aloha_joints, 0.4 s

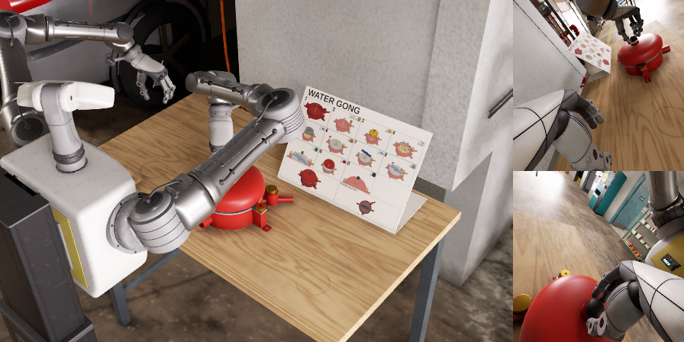R joints 100 28 -84 96 129 -105 -133, 509 -15 155, 0 0 -100, -76 -65 0, 34, tips 14 25 134, 26 75 136, 7 76 135, -11 43 71. L joints 105 87 -112 100 138 -46 -51, 608 402 177, 0 0 -100, -49 87 0, 49, tips 13 -18 134, 25 -84 135, 7 -83 135, -11 -43 71. Torso joints 672. Base. Camera -487 -1056 1273, 57 54 -62, 66 -75 -3
[1.834, 1.525, -1.954, 1.750, 2.411, -0.798, -0.885, 0.47, 0.013, -0.018, 0.134, 0.025, -0.084, 0.135, 0.007, -0.083, 0.135, -0.011, -0.043, 0.071, 1.751, 0.484, -1.470, 1.670, 2.245, -1.838, -2.317, 0.33, 0.014, 0.025, 0.134, 0.026, 0.075, 0.136, 0.007, 0.076, 0.135, -0.011, 0.043, 0.071, 0.672, 0.000, 0.000, 0.000]

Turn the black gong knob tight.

[1.833, 1.524, -1.953, 1.748, 2.412, -0.798, -0.885, 0.47, 0.014, -0.018, 0.134, 0.026, -0.084, 0.135, 0.007, -0.084, 0.135, -0.011, -0.043, 0.071, 1.750, 0.483, -1.470, 1.669, 2.245, -1.839, -2.317, 0.09, 0.016, 0.032, 0.134, 0.026, 0.067, 0.136, 0.007, 0.069, 0.135, -0.011, 0.043, 0.071, 0.672, 0.000, 0.000, 0.000]
